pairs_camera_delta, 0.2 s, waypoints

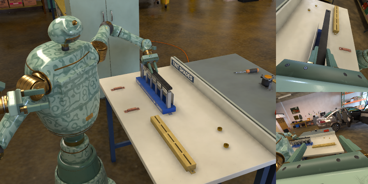R -355 23 1045, 91 -16 37, 41 43 -81, 110. L 109 -138 1877, 29 91 -29, -93 20 -30, 26. Base. Camera 1025, -2 -86 -51

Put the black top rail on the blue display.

R: position x=+0 y=+0 z=+0 | L: position x=+0 y=+4 z=+2 rotation rx=+0.0 ry=+0.0 rz=-0.1 grip=-26 | base forward=+0 left=+0 turn_left=+0.0
